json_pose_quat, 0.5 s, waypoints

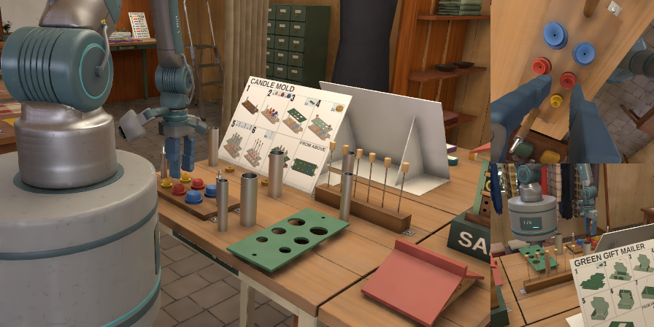R 279 376 79, 0 0 -100, -79 -61 0, 36. Base. Camera 60 -791 522, 31 89 -33, 95 -32 3
{"arm": {"position": [0.279, 0.376, 0.079], "rotation": [0.001, -0.896, 0.443, 0.002], "gripper": 0.036}, "base": [0.000, 0.000, 0.000]}

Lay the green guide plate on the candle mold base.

{"arm": {"position": [0.421, 0.306, 0.105], "rotation": [-0.002, -0.722, 0.692, 0.000]}}
